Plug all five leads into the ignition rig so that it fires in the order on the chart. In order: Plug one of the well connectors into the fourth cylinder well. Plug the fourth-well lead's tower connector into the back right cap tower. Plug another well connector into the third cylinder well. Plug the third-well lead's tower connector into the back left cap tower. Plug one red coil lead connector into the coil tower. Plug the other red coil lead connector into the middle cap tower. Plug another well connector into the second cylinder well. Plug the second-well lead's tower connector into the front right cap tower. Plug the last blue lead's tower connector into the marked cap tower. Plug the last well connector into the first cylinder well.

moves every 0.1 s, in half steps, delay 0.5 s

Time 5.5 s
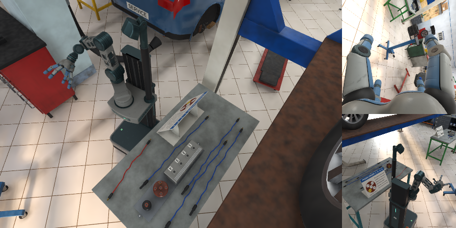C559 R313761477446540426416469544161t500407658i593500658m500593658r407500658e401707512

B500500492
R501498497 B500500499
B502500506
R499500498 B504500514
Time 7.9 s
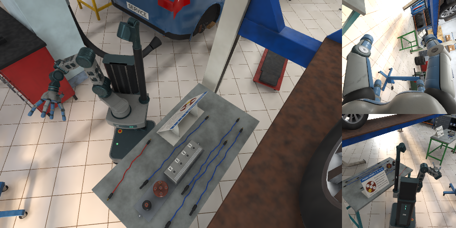C559 R321761395491540409405469496161t500407658i593500658m500593658r407500658e380707470

B519502572
B518502568
B517501563
B516501559
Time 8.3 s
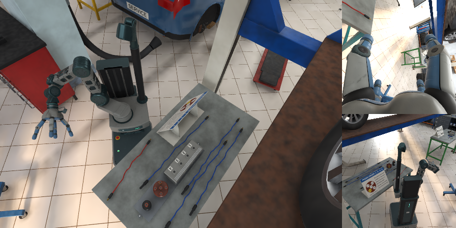C559 R341761363514540409409469472161t500407658i593500658m500593658r407500658e379707450

B514501555
B513501550
B511501543
R498500501 B509501536
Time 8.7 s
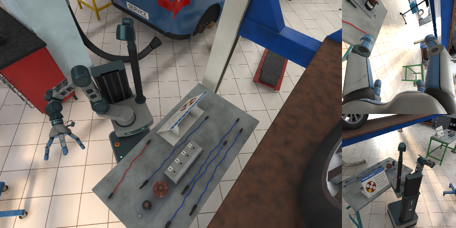C559 R365761339534540415418469453161t500407658i593500658m500593658r407500658e383707432

B508501529
B506501522
B504501515
B502501509
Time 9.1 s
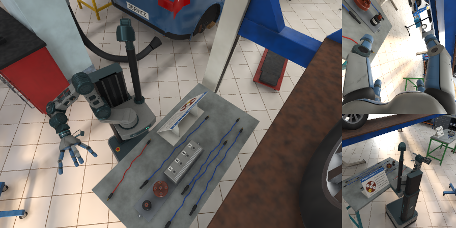C559 R387761325548540422427469439161t500407658i593500658m500593658r407500658e388707420

hold
hold
hold
R506490498501500502500t500512500i488500500m500488500r512500500 B500500500
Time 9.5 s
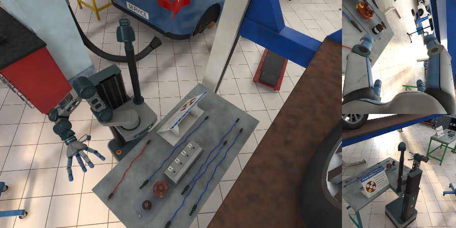C559 R399761319555540427433469433161t500407658i593500658m500593658r407500658e392707414

R513484495
R529492492505498507500t500511499i489500499m500489499r511500499
R545506488506496511500t500510499i490500499m500490499r510500499
R560518483507494514500t500512500i489500500m500489500r511500500
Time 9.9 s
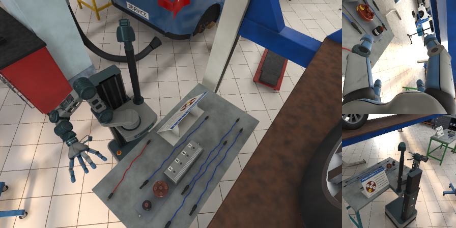C559 R401761318556540427434469432161t500407658i593500658m500593658r407500658e392707413

R574524480509494518500t500512500i488500500m500488500r512500500
R587524475511492524500t500513500i488500500m500488500r512500500
R597522474510492528500t500512500i488500500m500488500r512500500
R601516472511490532500t500512500i488500500m500488500r512500500
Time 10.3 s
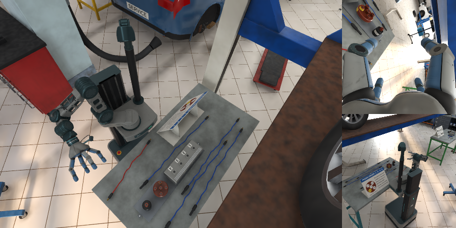C559 R404759317555542428435468431144t500419658i581500658m500582658r419500658e395706414

R601512472511490532500t500512500i488500500m500488500r512500500
R601508472510490533500t500512500i488500500m500488500r512500500
R601506472508488533500t500512500i488500500m500488500r512500500e502506465
R601502472506488536500t500512500i488500500m500488500r512500500
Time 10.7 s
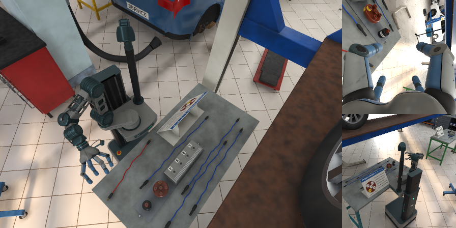C559 R419764313553554434443464426115t500434657i568500658m500568658r432500658e403707415

R601504472505490537500t500512500i488500500m500488500r512500500
R602504472502490535500t500505500i487500500m500487500r512500500
R603502474502488535500t500504500i494500500m500494500r506500500
R601500472502488535500i495500500m500495500r505500500
